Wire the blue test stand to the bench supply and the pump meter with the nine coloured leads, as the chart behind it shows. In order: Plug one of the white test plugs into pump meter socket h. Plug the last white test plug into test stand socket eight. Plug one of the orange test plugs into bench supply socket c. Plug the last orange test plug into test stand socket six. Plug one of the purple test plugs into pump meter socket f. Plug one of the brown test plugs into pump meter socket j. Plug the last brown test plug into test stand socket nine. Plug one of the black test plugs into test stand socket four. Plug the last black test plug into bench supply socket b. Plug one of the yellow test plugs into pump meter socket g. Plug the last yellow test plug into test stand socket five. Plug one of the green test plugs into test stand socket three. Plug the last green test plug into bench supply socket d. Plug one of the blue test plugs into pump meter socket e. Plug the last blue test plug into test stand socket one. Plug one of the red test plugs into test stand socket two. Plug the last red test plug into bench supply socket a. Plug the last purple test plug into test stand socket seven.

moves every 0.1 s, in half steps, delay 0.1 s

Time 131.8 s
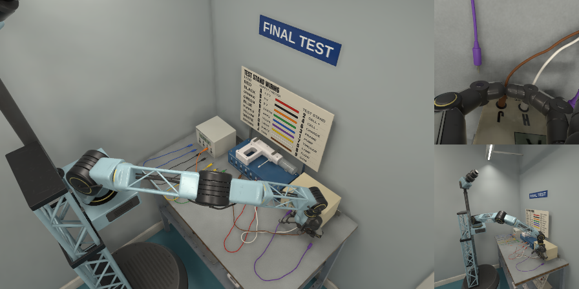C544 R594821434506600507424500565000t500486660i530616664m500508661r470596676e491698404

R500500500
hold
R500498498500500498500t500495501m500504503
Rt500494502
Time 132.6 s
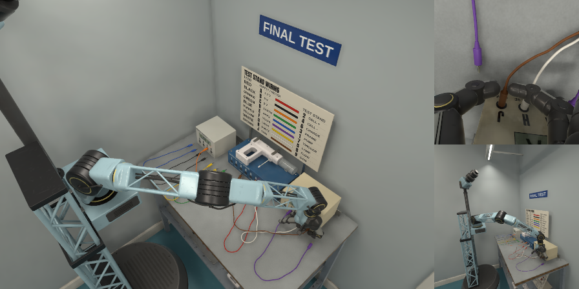C544 R594821434506600507424500565012t500477664i530616664m500513664r470596676e491697403

R498500502m500505502
Rm500505502
Rt500499500m500505502
Rm500505502
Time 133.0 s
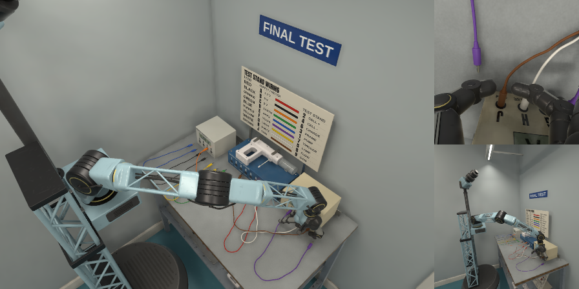C544 R594821434506600507424500565022t500472666i530616664m500517666r470596676e491697403

Rt500500499m500505502
Rm500505502
Rm500505502
R498492500m500505502
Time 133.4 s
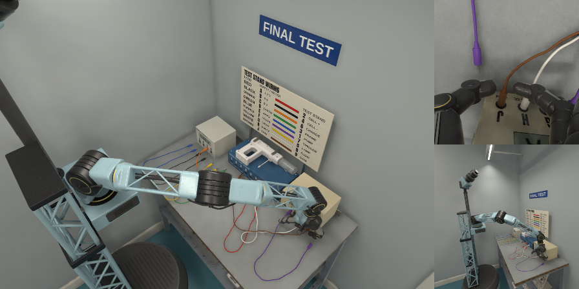C544 R594821434506600507424500565025t500472665i530616664m500520667r470596676e491697403

R496476498500500502500m500505502
R494468496m500505502
R496478496m500505502
Rt500500499m500505501
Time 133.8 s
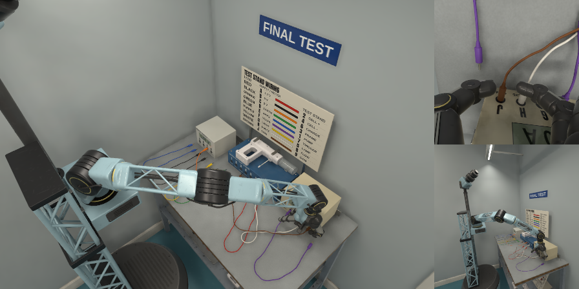C544 R593816433506600507424500565030t500472665i530616664m500525670r470595676e490694403

R500500500m500504501
Rm500502501
R500492500t500505493i500509493m500510496r500529481
R500478500m500506491
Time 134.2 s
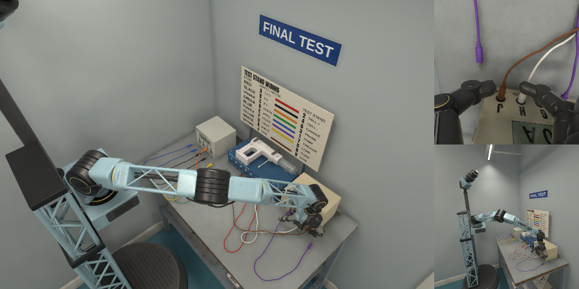C544 R593816433505600507424499565034t500472664i530616664m500530671r470597676e490693403

R500452500m500501490
R500424500m500494494
R498402502m500491498
R492392508500498500500m500490499r500501499
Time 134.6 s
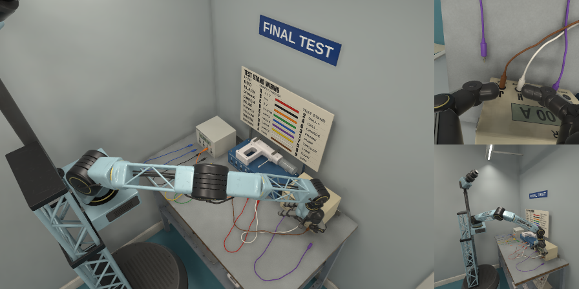C544 R593805433506600507424500565030t500477657i530624657m500531661r470624658e489687402

R481398523500496502500m500494500e478432495
R465412541500494502500m500495500
R450434558502492502500t500499500i500499501m500498499r500499501
R436458570502490502500t500498500i500501500m500499500r500501500
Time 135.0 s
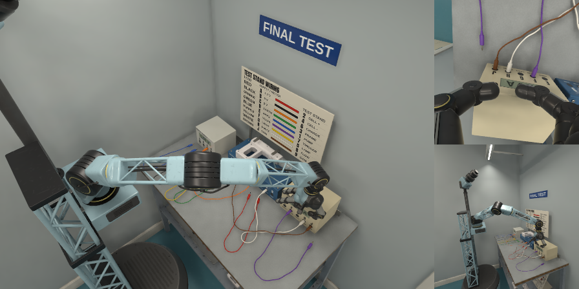C544 R588785439506600507422500563022t500477658i530624657m500522660r470624657e484672401

R428480578502490504500t500499500m500499500
R427494584502488504500t500501499i500498501m500496498r500499501
R427498584502488502500t500501500i500499500m500499500r500499500
R425498584502488502500t500502499i500500499m500497499r500499500e486464514
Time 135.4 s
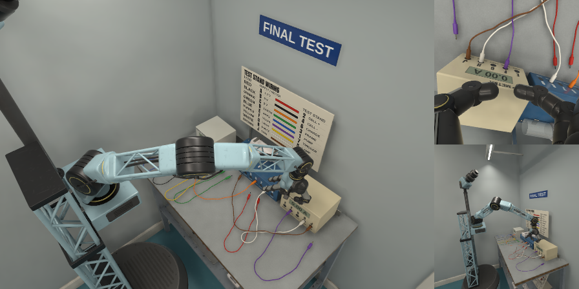C544 R574781455504600509417498556020t500476657i530622660m500520659r470624658e479659403

R425498584504490502500t500501500i500503497m500501501r500502498
R427500582504488504500i500503497r500503497
R427500582502488504500t500500501i500503497r500503497
R427498584502488502500i500503497r500505496
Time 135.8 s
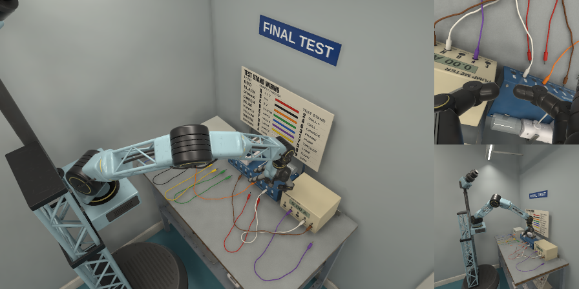C544 R558781472502599511413497549020t500477657i530618663m500520660r470620661e476652407

R425500584502488502500i500503497r500503497
R425498582502488502500i500504496
R427500582502490504500r500505496e495484530
R427498584502490502500i500506495r500505496e497488532
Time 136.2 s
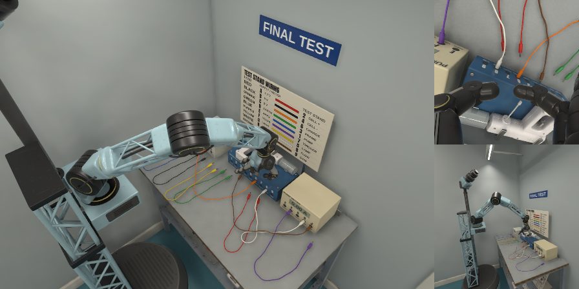C544 R543781489501599511409496542020t500477658i530615665m500520660r470619662e474645415

R427502582502488502500e497488536
R427502584502488502500r500503497
R428510580502488504500i500505496
R432524574502490504500i500505496
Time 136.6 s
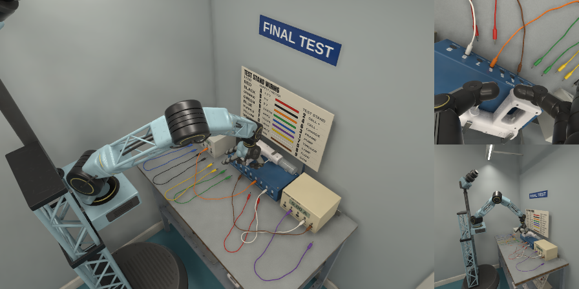C544 R527781507499599513406495535020t500477658i530618663m500520660r470624658e474642423

R446542560502492502500i500505496r500501499
R465556539502494500500i500504496
R483556519
R494544504
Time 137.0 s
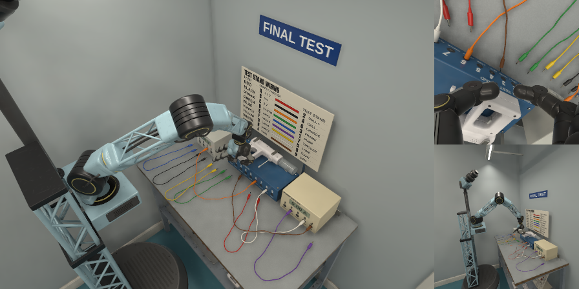C544 R518791518497599513405493530020t500477658i530623658m500520660r470624657e476644432

R498524502
R500510500
hold
hold
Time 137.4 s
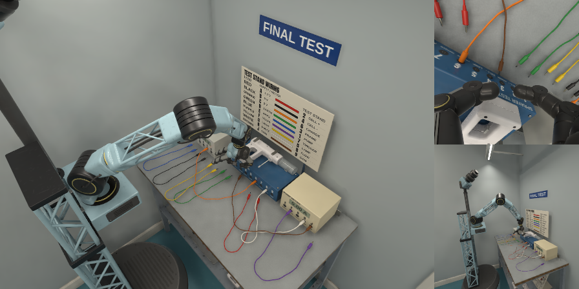C544 R517795518497599514405493530020t500477658i530624657m500520660r470624657e478648434

hold
R498514500504498500500
R500534502506498498500
R502560500512498498500
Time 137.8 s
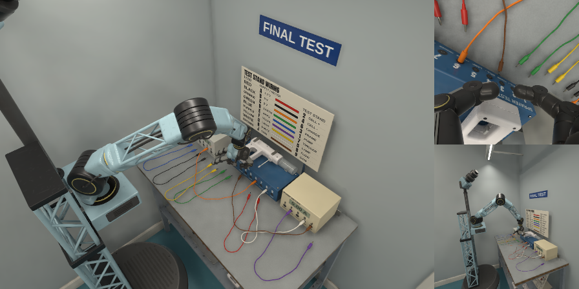C544 R517797518497599515405493529020t500477658i530624657m500520660r470625657e479648434

R502578504516498496500
R500590500518498495500
R500590502518496493500
R502584502514498496500
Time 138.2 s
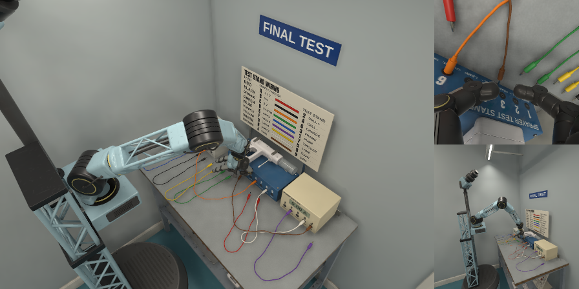C544 R518813519499597525404492527020t500477658i530624657m500520660r470625657e484658432

R500576500
R500556500504500498500
R498536500
R502514498
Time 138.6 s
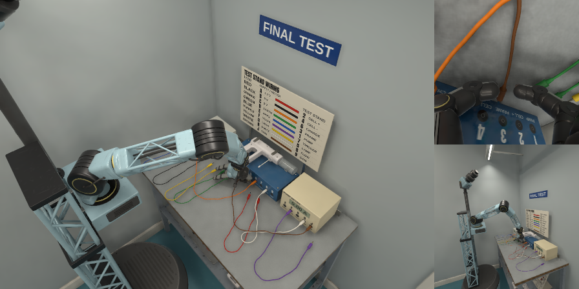C544 R518827519500595530404492525020t500477658i530624657m500520660r470625657e489669433

hold
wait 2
Rt500502500m500498500
Rt500505500m500495500
R498500500
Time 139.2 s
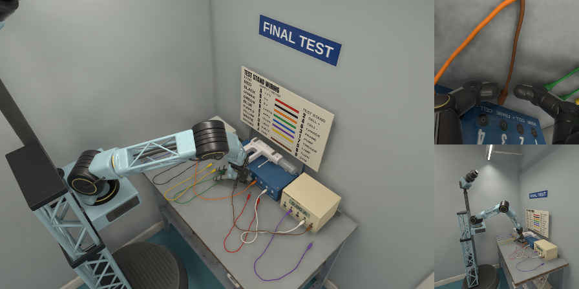C544 R518828519501595530404493525019t500478658i530624657m500520660r470625657e489670434

Rt500504500m500495500
Rt500504500m500495500
Rm500495500
Rt500504500m500495500
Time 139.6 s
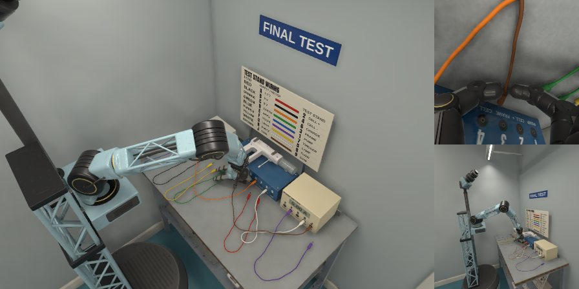C544 R518829519501595530404493525008t500483658i530624657m500514660r470625657e489670434

Rt500504500m500495500
Rt500504499m500496500
Rt500505499m500495500
Rt500502498m500497498
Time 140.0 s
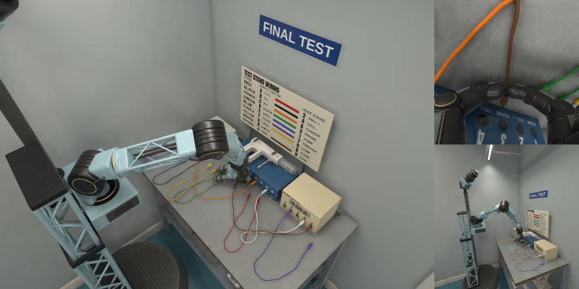C544 R518829519501595530404493525000t500486659i530624657m500509660r470625657e489670434

Rt500505497i500495505m500492495r500495505
Rt500508495i500493506m500487492r500493506
Rt500506496i500493506m500490494r500493506
Rt500504498i500492506m500493497r500492506
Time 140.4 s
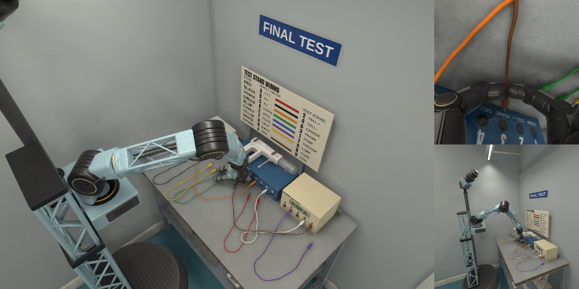C544 R518829519501595530404493525000t500487658i530621660m500508660r470621660e489670434

Ri500492506r500492506
Ri500492506m500493496r500492506
Rt500505497i500492505m500492495r500492505
R502502500t500506497i500492505m500491495r500492505
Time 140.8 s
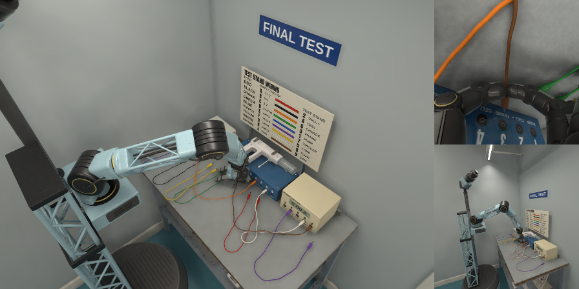C544 R518828519500595530404493525000t500487658i530615665m500508661r470612667e489670433

Rt500506496i500493505m500490494r500499500
Ri500494504r500492504
Ri500495504r500492505
Rr500493504
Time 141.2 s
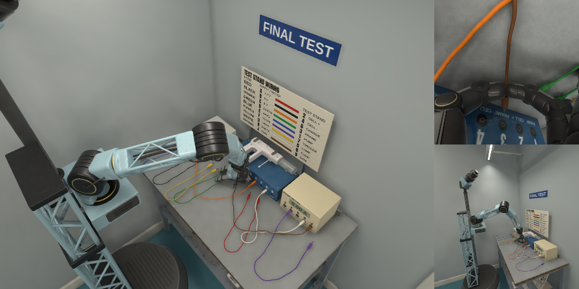C544 R518828519500595530404492525000t500487658i530613666m500508661r470606671e489671432

Rr500496502
Ri500496503r500497502
Rr500498501
hold
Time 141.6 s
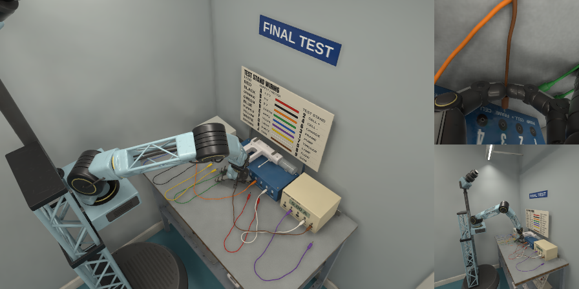C544 R518828519499595530404491525000t500487658i530613667m500508661r470604672e489672432

hold
hold
hold
R502486500500500498500
R502464500500500500500
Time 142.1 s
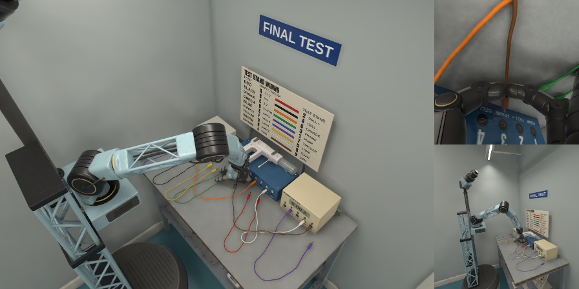C544 R518828519499595530404491525000t500487658i530613667m500508661r470604672e489672432

R498434494e481456473
R491412482498502500500e471434465
R479412459496506500500e461418463
R468430435496510500500
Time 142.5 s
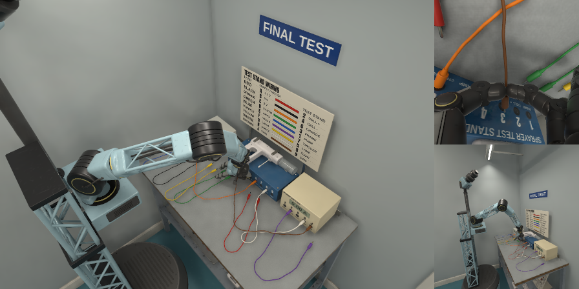C544 R517817517499595530404491526000t500487658i530609670m500508661r470602673e486663427

R457458413494512500500
R453478401492514500500
R455492395492516502500
R463498393492516502500
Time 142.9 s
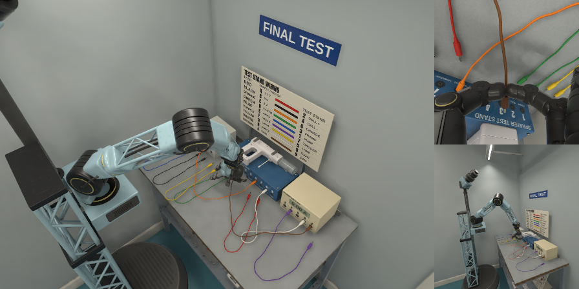C544 R510806501503596526406493534000t500487658i530609670m500508661r470602673e476646421

R477500389492516502500
R493500388490516502500
R510500388490516502500
R527502389490516502500
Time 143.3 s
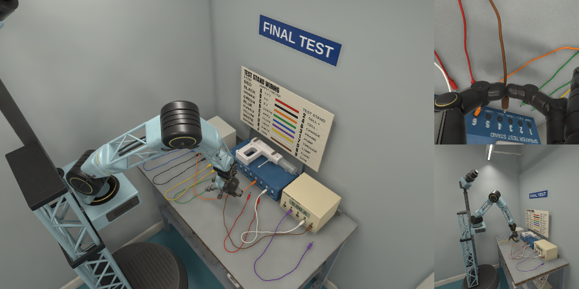C544 R505806478505598521411495545000t500487658i530609670m500508661r470602673e469638415

R541502393492516504500
R551500402492516504500
R562500420490518502500
R568500450490518502500
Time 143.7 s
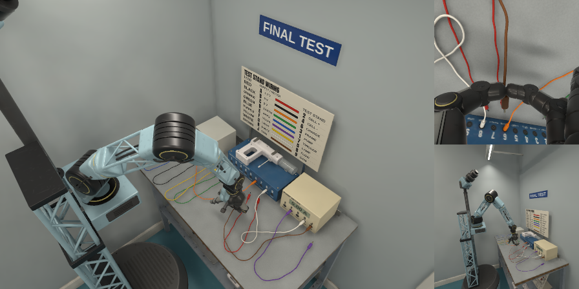C544 R512806456504599515417495555000t500488658i530609670m500508661r470602673e466639402

R576500494490520502500
R579500530490520502500
R576502568490518502500
R573504586490516502500
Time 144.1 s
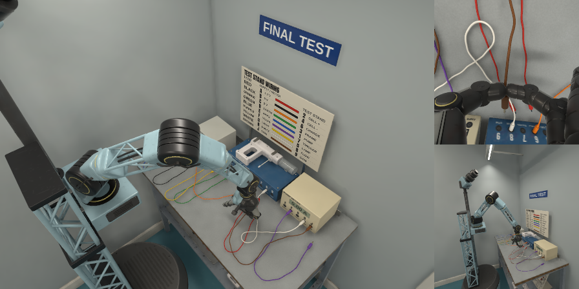C544 R527806452504600508425497567000t500487658i530609670m500508661r470602673e470644404

R567510590492514502500e545542581
R559522582494512502500e542550571
R540542559496508502500e538552555
R527556537496506500500e533552543
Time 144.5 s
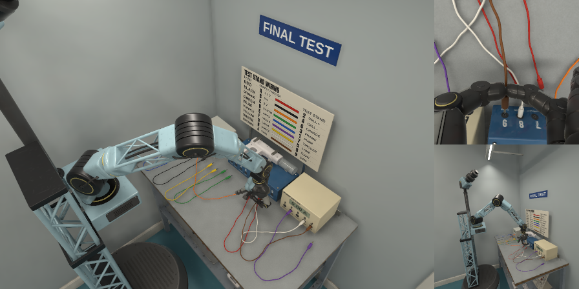C544 R541809469501600502433499574000t500488658i530609670m500508661r470602673e479653419

R525562525e531556531
R531558527500500498500e529556527
R529540525
R521522519
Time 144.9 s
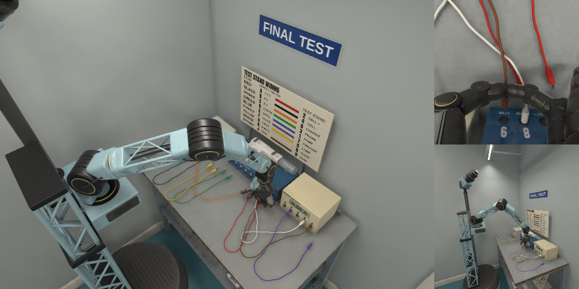C544 R547820476500600501435500576000t500488658i530609670m500508661r470602673e486665427

R510506510
hold
hold
hold
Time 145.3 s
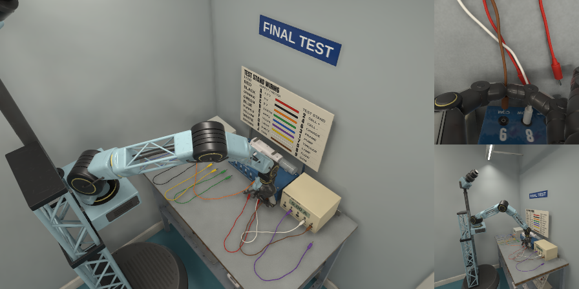C544 R550823478501600501435500576000t500487658i530609670m500508661r470602673e488668429

R498494498
R498490496
R498486496
R496490496500502500500
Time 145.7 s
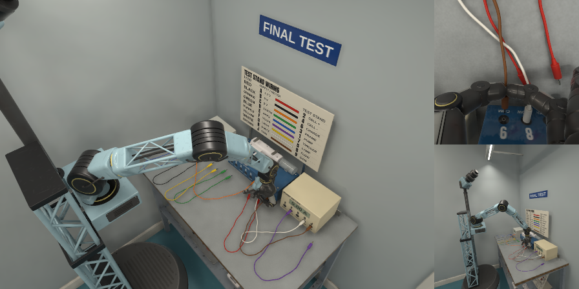C544 R549822478501600501435500576000t500488658i530609670m500508661r470602673e488667429

R498494498
hold
hold
hold
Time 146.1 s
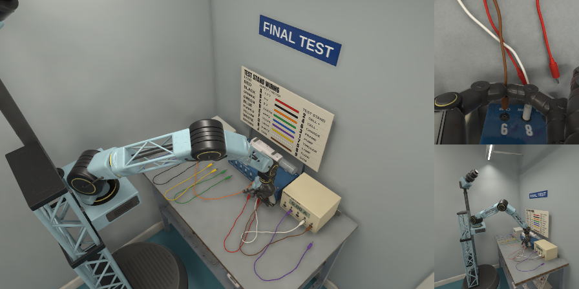C544 R549821478501600501435500576000t500487658i530609670m500508661r470602673e487666428

Rr500494503
hold
hold
hold
hold
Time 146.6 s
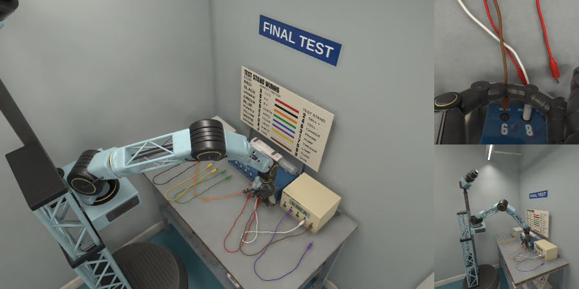C544 R549821478501600501435500576000t500487658i530609670m500508661r470597676e487666428

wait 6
R502500502
R506500506500498500500
R508500508
R508504508
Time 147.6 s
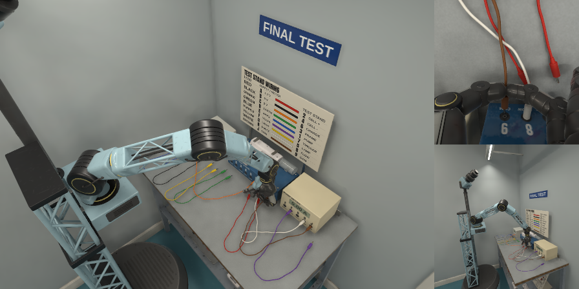C544 R550821478501600501435500576000t500487658i530609670m500508661r470596676e487666429

R506506506
R506506506
R508502508502500498500
R508502510
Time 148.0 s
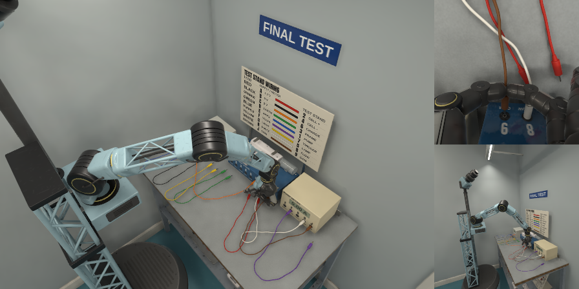C544 R551822479501600501435500576000t500487658i530609670m500508661r470596676e488668429

R508498510
R500498500500500500500
hold
Rm500491495
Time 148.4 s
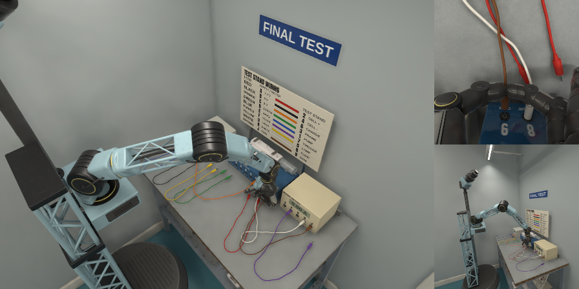C544 R551822479501600502435500576000t500487658i530609670m500508661r470596676e488668429

hold
hold
hold
R494500496
R490498492
